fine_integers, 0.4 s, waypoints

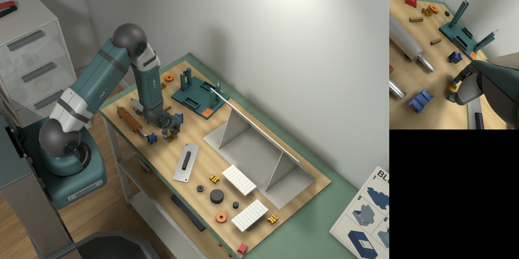R 463 99 27, -16 -5 -99, 96 22 -17, 10, tips 15 30 124, 15 64 125, 7 45 63. Base. Camera -35 -896 1467, 32 53 -78, 84 -55 -2
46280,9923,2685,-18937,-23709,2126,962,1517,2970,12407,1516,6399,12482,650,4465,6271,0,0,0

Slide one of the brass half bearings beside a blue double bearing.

46227,9802,2639,-20793,-20810,721,0,1641,3348,12314,1613,6050,12405,651,4425,6468,-2,0,-1
